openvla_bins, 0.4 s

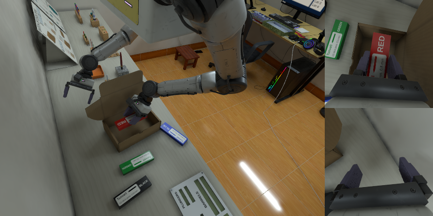R -397 -47 827, -31 95 5, -88 -27 -40, 94. L -150 47 823, -62 75 24, -60 -65 47, 45. Base. Camera 1539, 12 -66 -75

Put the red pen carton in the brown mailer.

128 128 128 128 128 128 255 123 160 164 128 128 128 99 128 128 128
